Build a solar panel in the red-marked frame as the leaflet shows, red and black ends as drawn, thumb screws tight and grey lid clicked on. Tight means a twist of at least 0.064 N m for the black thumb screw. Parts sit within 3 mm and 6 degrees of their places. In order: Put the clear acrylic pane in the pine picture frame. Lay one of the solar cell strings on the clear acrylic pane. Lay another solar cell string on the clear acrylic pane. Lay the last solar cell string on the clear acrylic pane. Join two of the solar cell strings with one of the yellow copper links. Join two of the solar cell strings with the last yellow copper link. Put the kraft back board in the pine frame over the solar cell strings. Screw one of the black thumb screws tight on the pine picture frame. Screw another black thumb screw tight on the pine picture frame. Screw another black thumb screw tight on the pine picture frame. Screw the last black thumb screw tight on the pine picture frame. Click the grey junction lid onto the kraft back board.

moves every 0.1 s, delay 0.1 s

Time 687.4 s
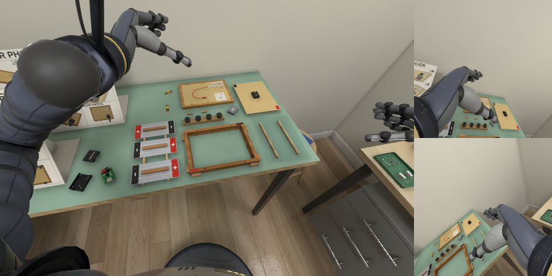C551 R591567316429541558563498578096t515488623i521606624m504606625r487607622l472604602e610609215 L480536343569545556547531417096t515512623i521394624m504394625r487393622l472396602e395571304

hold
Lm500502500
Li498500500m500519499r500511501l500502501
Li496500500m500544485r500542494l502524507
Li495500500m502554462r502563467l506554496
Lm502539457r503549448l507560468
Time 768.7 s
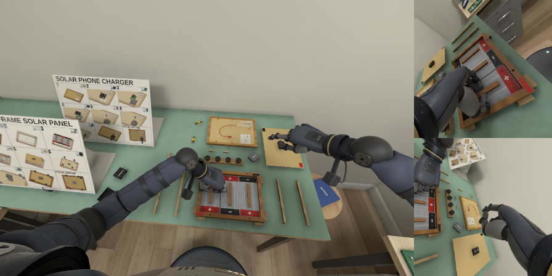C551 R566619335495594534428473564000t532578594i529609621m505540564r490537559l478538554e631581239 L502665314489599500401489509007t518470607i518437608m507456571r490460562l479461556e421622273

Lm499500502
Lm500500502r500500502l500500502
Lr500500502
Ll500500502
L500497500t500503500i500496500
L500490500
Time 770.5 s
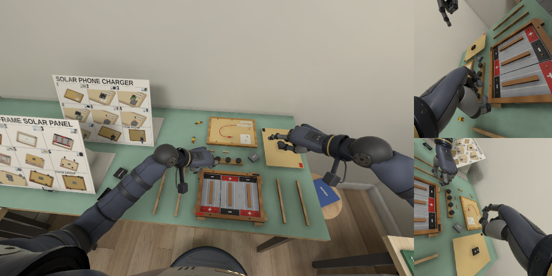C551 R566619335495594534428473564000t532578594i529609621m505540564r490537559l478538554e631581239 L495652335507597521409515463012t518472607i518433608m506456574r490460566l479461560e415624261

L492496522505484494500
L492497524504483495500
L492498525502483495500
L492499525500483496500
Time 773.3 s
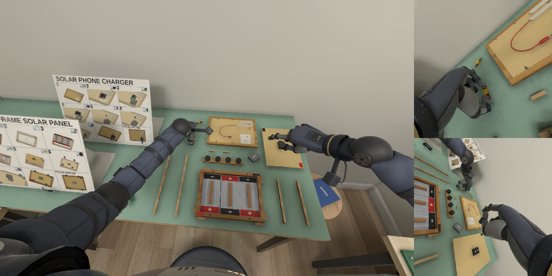C551 R566619335495594534428473564000t532578594i529609621m505540564r490537559l478538554e631581238 L480666379500600500491500400012t518472607i518433608m506456574r490460566l479461560e433616288

hold
hold
L499501500
Li499500501
Lt500496500i500504501
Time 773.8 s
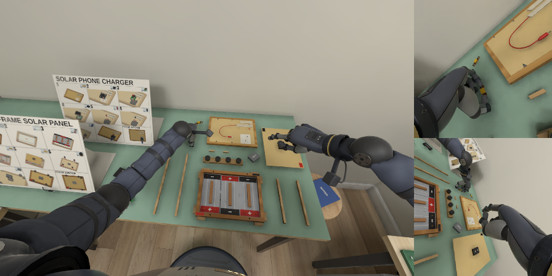C551 R566619335495594534428473564000t532578594i529609621m505540564r490537559l478538554e631581239 L480668379500600500491500400012t518472606i518434607m506456574r490460566l479461560e433616288

Lt500495500
Li501505500
Li500499500
Lt500502500i499500500
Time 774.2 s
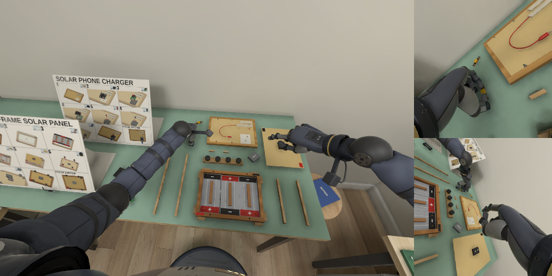C551 R566619335495594534428473564000t532578594i529609621m505540564r490537559l478538554e631581239 L480668379500600500491500400005t518468607i518438607m506456574r490460566l479461560e433616288

Lt500501499i500502499m500500499r500500499l500500499
Lt500498498i501505498m500500497r500500497l501500498
Lt500495498i501506498l501500497
Li501505499m500500497r500500497
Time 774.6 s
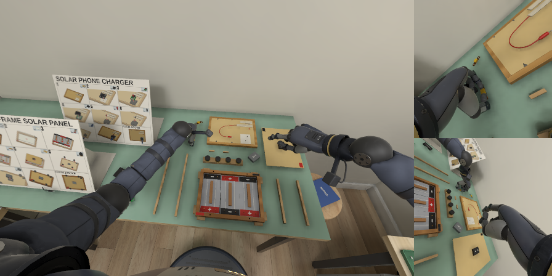C551 R566619335495594534428473564000t532578594i529609621m505540564r490537559l478538554e630581239 L480668379500600500491500400004t518468605i519441606m507456572r490460564l479461558e433616288

Lt500495499m500500497r500500497l501500497
Li501505499m500500497r500500497
Lm500500497r500500497l500500498
L500501500t501495498i501506498m500500497r500500497l500500498
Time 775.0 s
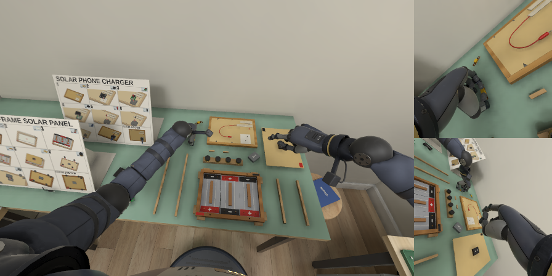C551 R566619335495594534428473564000t532578594i529609621m505540564r490537559l478538554e631581239 L480668379500600500491500400002t518467606i519441607m507456569r490460561l480461555e433616288

Lt501494498m500500497l500499498
Lm500500497r500499498
hold
Lt500494497m500499498r499499498l500499499
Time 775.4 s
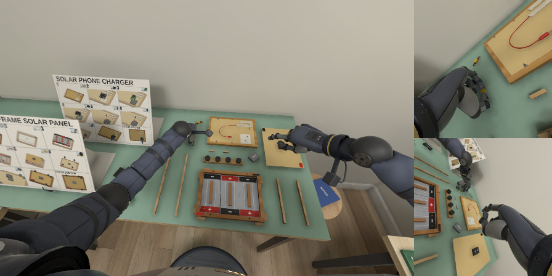C551 R566619335495594534428473564000t532578594i529609621m505540564r490537559l478538554e631581239 L480668379500600500491500400002t518467606i519442607m507456564r491460558l479460552e433616288

hold
L500499500
L500496500r500498499l500499499
L500493500
L500489500
L501482498500502500500
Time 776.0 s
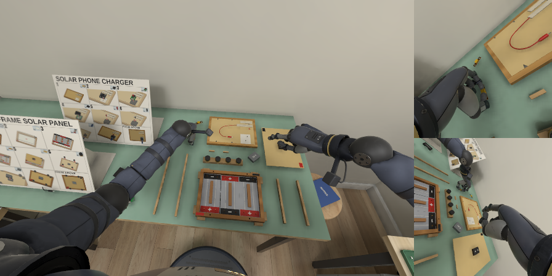C551 R566619335495594534428473564000t532578594i529609621m505540564r490537559l478538554e630581238 L480666379500600500491500400003t517466606i519442608m507455563r490458556l478459551e432616288

L504476495500505500500
L508482488500510501500
L511491483500515500500
L512497481500518500500
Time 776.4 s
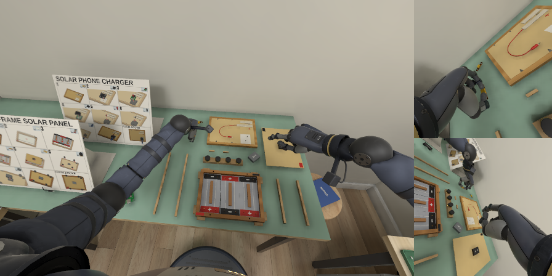C551 R566619335495594534428473564000t532578594i529609621m505540564r490537559l478538554e630581239 L483658375500600500480500402003t517466606i519441608m507455563r490457556l478458551e428616287

L512499481500518500500
L512500480499518500500
L513500480499518500500
L512500481500518499500
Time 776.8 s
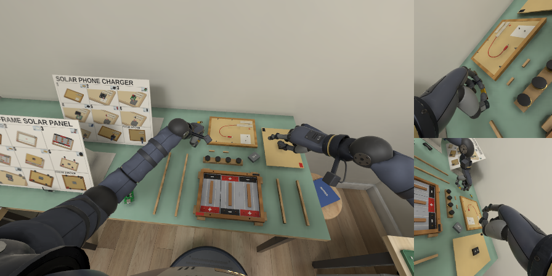C551 R566619335495594534428473564000t532578594i529609621m505540564r490537559l478538554e631581239 L488657367499600500455500411003t517466606i519441608m507455563r490457556l478458551e424616286

L512500481500518499500
L512500481499517500500t501495498i500507496
L513500481499517500500
L513500481500518500500
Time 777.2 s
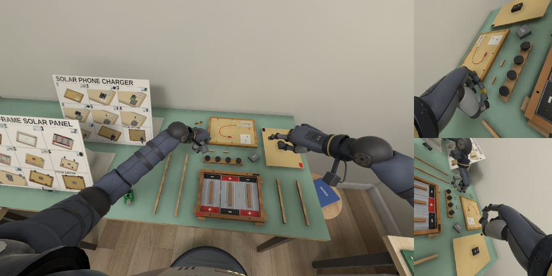C551 R566619335495594534428473564000t532578594i529609621m505540564r490537559l478538554e631581239 L493658360499600500435500424003t518466606i518442608m507455563r490457556l478458551e421615285

L512500481500518500500
L512499481499517499500
L512499481499518499500
L513500481500518500500
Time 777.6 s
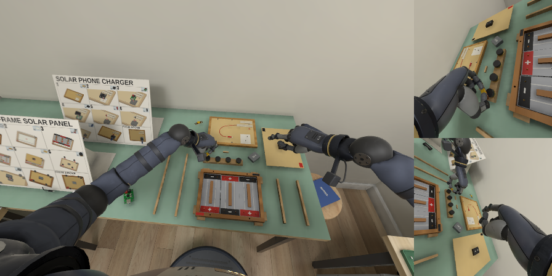C551 R566619335495594534428473564000t532578594i529609621m505540564r490537559l478538554e631581239 L499657350500600500415500447003t518467607i518442608m507455563r490457556l478458551e419614286

L513500480500517500500
L513500480499517500500
L512500481499518500500
L512500481500518500500
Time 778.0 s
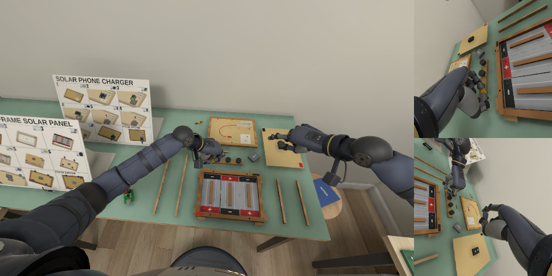C551 R566619335495594534428473564000t532578594i529609621m505540564r490537559l478538554e630581239 L505657342499600500404499471003t518467607i518442608m507455563r490457556l478458551e420613288

L512500481500518500500
L513499481499518500500
L512499482499517500500
L509503485500513500500
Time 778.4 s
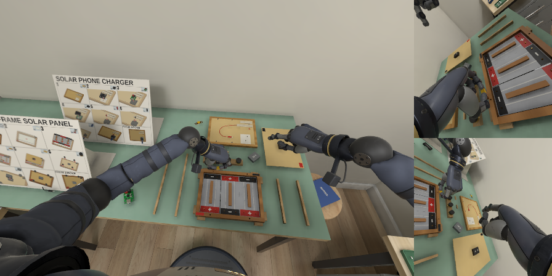C551 R566619335495594534428473564000t532578594i529609621m505540564r490537559l478538554e631581239 L510657335499600500400499495003t518467607i518442608m507455563r490457556l478458551e422612290

L507507489500509499500
L504509494499505500500
L501509498
L499506500500500500500
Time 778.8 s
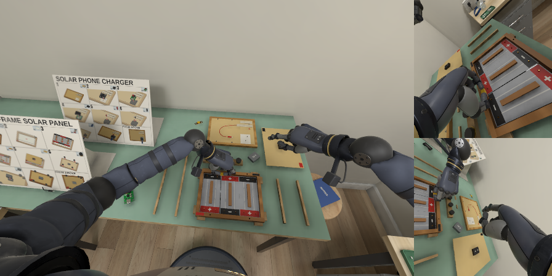C551 R566619335495594534428473564000t532578594i529609621m505540564r490537559l478538554e631581239 L513660330499600500400499510003t518467607i518442608m507455563r490457556l478458551e425612291

hold
hold
hold
hold
L500502500500503499500
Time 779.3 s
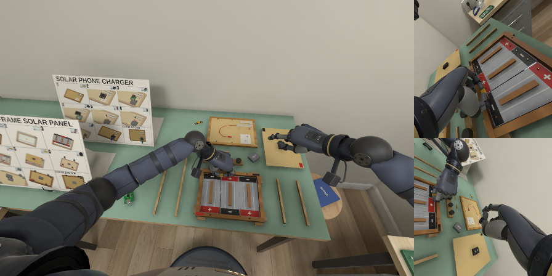C551 R566619335495594534428473564000t532578594i529609621m505540564r490537559l478538554e631581239 L513661330499600500400499510003t518467607i518442608m507455563r490457556l478458551e425612290

L500505500500506499500
L500506500
L500505500
L500504500
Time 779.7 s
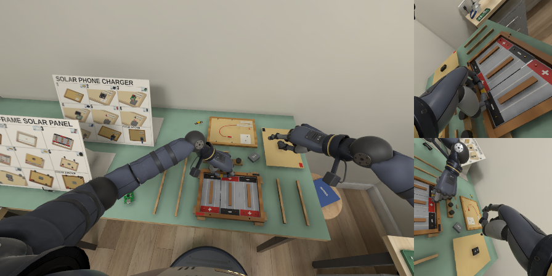C551 R566619335495594534428473564000t532578594i529609621m505540564r490537559l478538554e631581239 L513663330500600500401500515003t518467607i518442608m507455563r490457556l478458551e425612291

L500504500
L500503499
L500503499
L500502500
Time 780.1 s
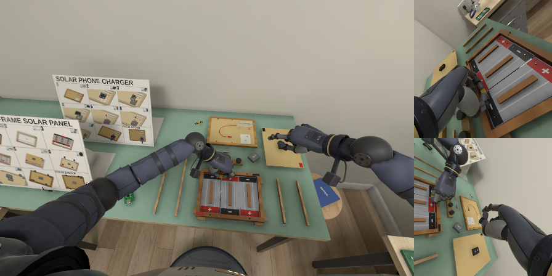C551 R566619335495594534428473564000t532578594i529609621m505540564r490537559l478538554e631581239 L513665330500600500401500515003t518467607i518442607m507455563r490457556l478458551e426613290

L500501500
L500501500
hold
hold
L500500500
L500499500
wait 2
Lt499496498i501505497
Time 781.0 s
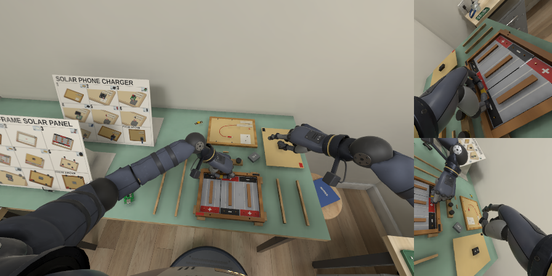C551 R566619335495594534428473564000t532578594i529609621m505540564r490537559l478538554e630581238 L513665330500600500401500515003t518467607i518442607m507455563r490457556l478458551e426613290

Lt500499499i500502499
L500499500t500501500i500499500
Lt500503500i499498500
Lt500504500i499496500
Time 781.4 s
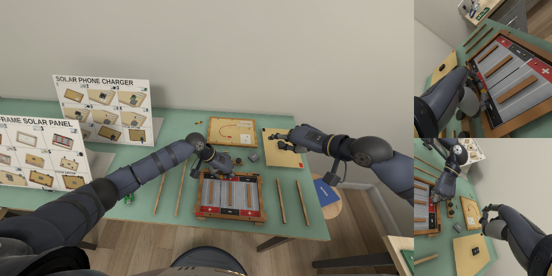C551 R566619335495594534428473564000t532578594i529609621m505540564r490537559l478538554e631581239 L513665330500600500401500515003t518467606i518442607m507455563r490457556l478458551e426613290

Li499494500m500501504r500500503l500501503
Lm500500506r500501504
Lm500500506r500503504l501502506
Lt499500500m500500506r500502505
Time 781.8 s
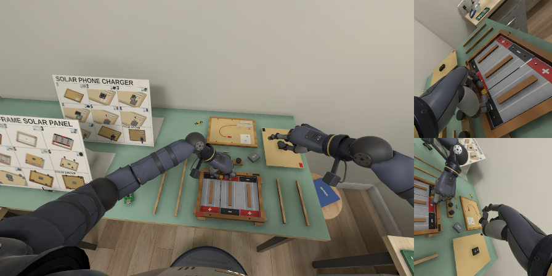C551 R566619335495594534428473564000t532578594i529609621m505540564r490537559l478538554e631581239 L513665330500600500401500515010t518471606i518436607m507456567r490458559l478459553e426613290

Lm500501505r500501505l500500503
Lr500499503l500500502
Lr500500502l500500502
Lr500500502
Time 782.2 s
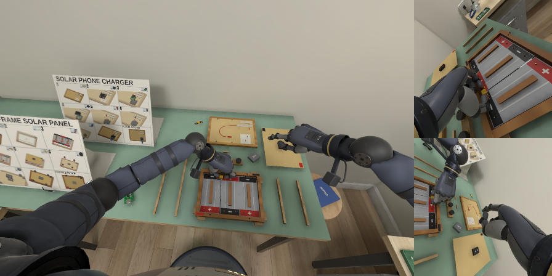C551 R566619335495594534428473564000t532578594i529609621m505540564r490537559l478538554e631581239 L513665330500600500401500515010t517471606i518435607m507457574r490460564l478461558e426613290

hold
hold
L500493500t500502500i500499500
L499486501
L497480504502499499500i500499500
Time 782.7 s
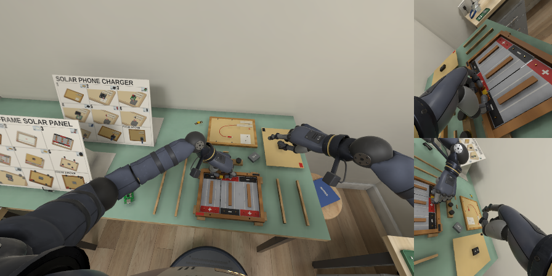C551 R566619335495594534428473564000t532578594i529609621m505540564r490537559l478538554e630581239 L513663330500600500401500515011t517472606i517434607m507457574r490460566l478461559e426613291

L494477507504498498500
L488480515507495495500
L484485521510493493500
L482489524512492492500
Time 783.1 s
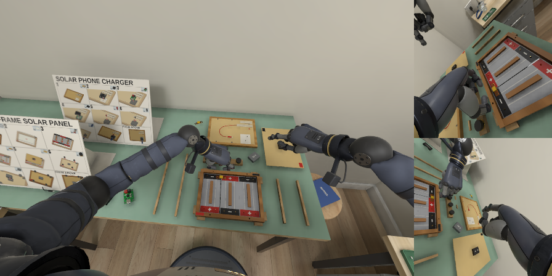C551 R566619335495594534428473564000t532578594i529609621m505540564r490537559l478538554e630581239 L509654335505600508401504510012t517473606i517434608m507457574r490460566l478461559e421611291

L482490525512491492500
L480491527512490492500
L479492530511490493500
L477493535507489494500
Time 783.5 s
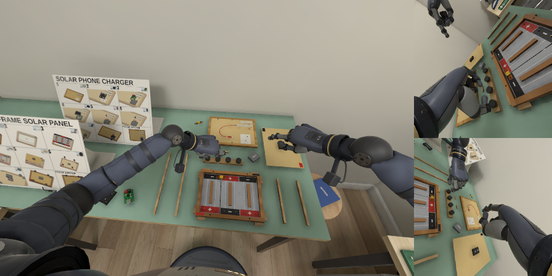C551 R566619335495594534428473564000t532578594i529609621m505540564r490537559l478538554e631581239 L501650347514595527401515498012t517473606i517434608m507457574r490460566l478461559e412611286

L475495538503487496500
L475499540497487499500
L477502539492488502500
L480503535489489503500
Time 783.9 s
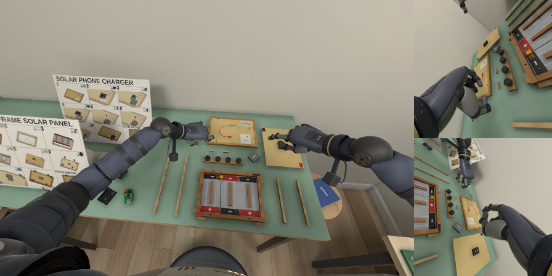C551 R566619335495594534428473564000t532578594i529609621m505540564r490537559l478538554e631581239 L491648364512595530404519480012t517473606i517434608m507457574r490460566l478461559e409609286

L483504531487490504500
L484505529486491504500
L485505527487492504500
L487504522490493504500
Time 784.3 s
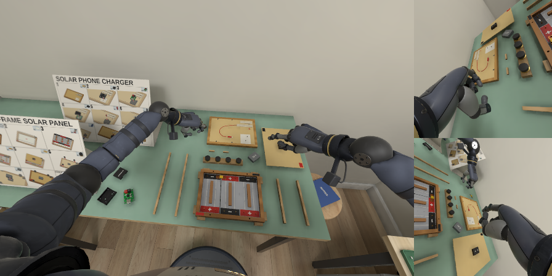C551 R566619335495594534428473564000t532578594i529609621m505540564r490537559l478538554e631581239 L482650377504599512407508463012t517473606i517434608m507457574r490460566l478461559e416604296

L491503516492495503500
L494502510495497502500
L496501507497498501500
L498500503
